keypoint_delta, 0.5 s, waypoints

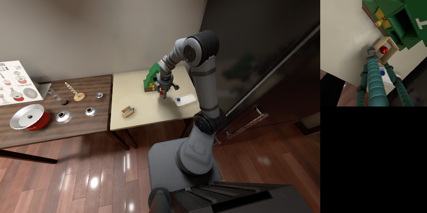R 26 656 548, -3 98 19, -14 -19 97, 64. Camera 1541, 0 84 54, 100 0 0

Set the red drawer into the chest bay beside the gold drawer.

R499501510497500505499501496
